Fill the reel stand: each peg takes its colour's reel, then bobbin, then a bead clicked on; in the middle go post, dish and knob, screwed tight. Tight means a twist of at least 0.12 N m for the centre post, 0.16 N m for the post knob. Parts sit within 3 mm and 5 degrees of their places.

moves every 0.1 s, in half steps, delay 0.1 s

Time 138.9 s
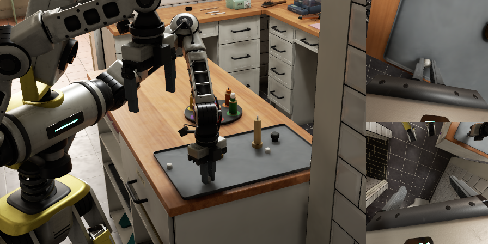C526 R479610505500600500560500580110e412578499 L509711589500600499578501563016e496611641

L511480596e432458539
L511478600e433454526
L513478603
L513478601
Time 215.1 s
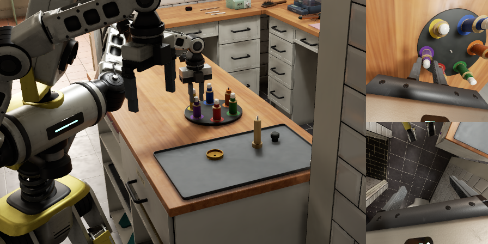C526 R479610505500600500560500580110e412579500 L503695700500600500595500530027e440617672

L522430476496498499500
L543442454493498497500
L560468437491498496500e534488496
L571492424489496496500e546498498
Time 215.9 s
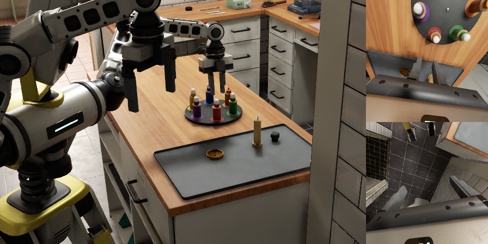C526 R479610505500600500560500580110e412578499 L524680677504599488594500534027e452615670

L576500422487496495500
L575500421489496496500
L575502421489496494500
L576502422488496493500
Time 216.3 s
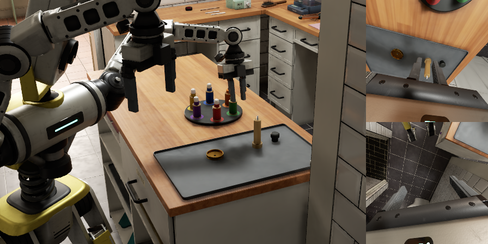C526 R479610505500600500560500580110e412578499 L541680660507598479593501536027e465620669

L576500422488496493500
L574500423489496494500
L575500421487496495500
L576502422487494495500
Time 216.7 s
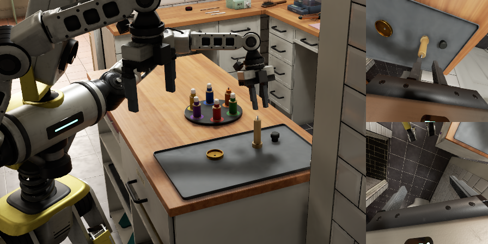C526 R479610505500600500560500580110e412578499 L557681642512595471592500539027e479630665

L576502422489494494500
L576500424490496492500
L575502421488496493500
L575510421488496493500
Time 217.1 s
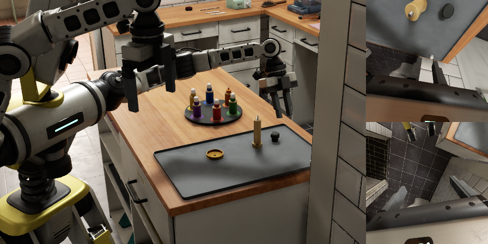C526 R479610505500600500560500580110e412578499 L574681625517591463591500542027e494646653

L568532427489496494500
L557554440493498495500
L540578462495498496500
L522592481
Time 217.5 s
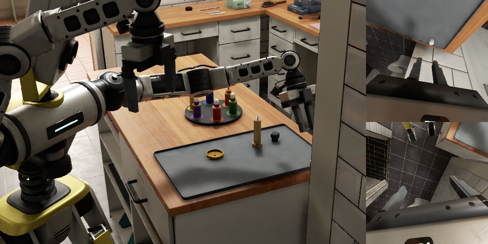C526 R479610505500600500560500580110e412578499 L588687609521587456589501545027e506653636

L508582495
L502560501
L499532502
L500510500501500498500
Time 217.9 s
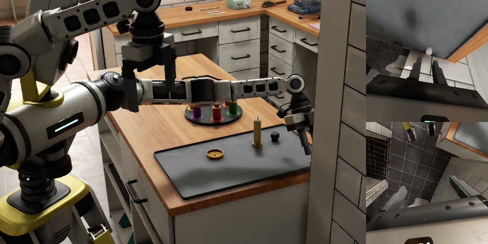C526 R479610505500600500560500580110e412578499 L591704606522587455589501545027e507659632

L500500500
hold
L500502500
L502514501
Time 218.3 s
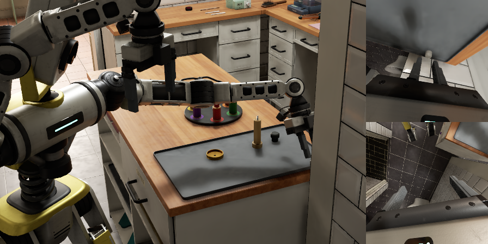C526 R479610505500600500560500580110e412578499 L591706606523587455589500545027e507660632

L502526501
L502528501
L500522500
L500514500
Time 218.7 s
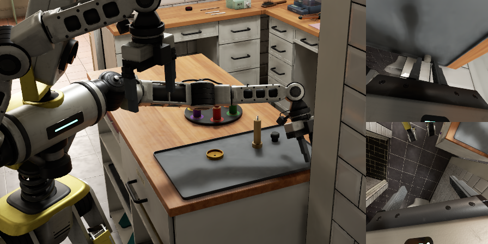C526 R479610505500600500560500580110e412578499 L591710607523587455589500545027e507661631

hold
L500500500
L500500500500500500473
hold
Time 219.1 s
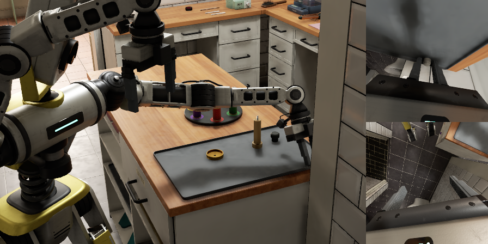C526 R479610505500600500560500580110e412578499 L591712606522587455589500545027e507662630

L500500500
hold
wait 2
L499468502500498500500
L497434507500496500500
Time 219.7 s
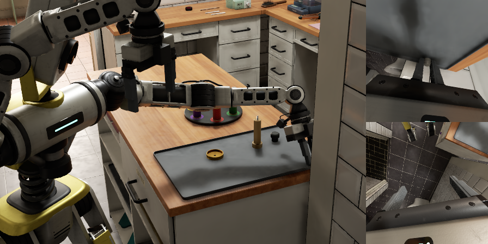C526 R479610505500600500560500580110e412578499 L591711606522587455589500545017e507662630

L488418526500492500500
L479418545500484500500
L468440569500474500500e452466587
L459464585497468501500e436452596
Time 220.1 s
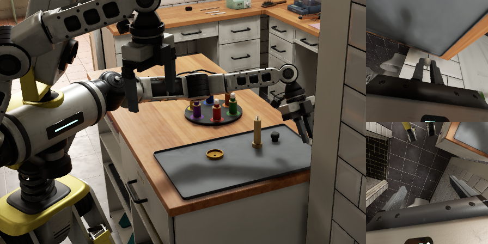C526 R479610505500600500560500580110e412578499 L588694614527587458584500554017e503657640

L457480593497466501500e429422591
L457488593500466500500
L457492593500464500500
L456492595500464500500
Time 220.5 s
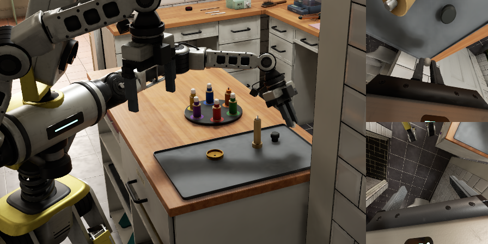C526 R479610505500600500560500580110e412578499 L579690634537587467567500574017e488640659

L454492598500464500500
L454494598500464500500
L454494598500464500500
L454494598499464502500
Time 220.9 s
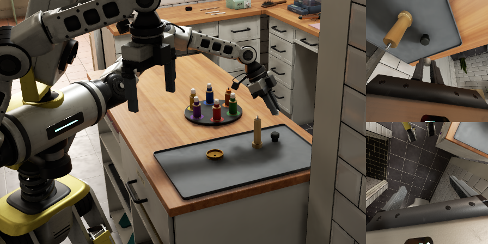C526 R479610505500600500560500580110e412578499 L569689656545586478544500590017e476621664

L453494596499464502500
L453496596500464500500
L453496596502464501500
L453494598502464501500
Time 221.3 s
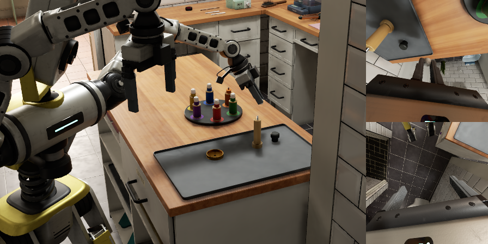C526 R479610505500600500560500580110e412578499 L558688677549587491517501599017e467615666

L453494598500464500500e466498511
L453494598500464500500e468504511
L453496598500464500500e478502507
L453496598502464501500e486500503
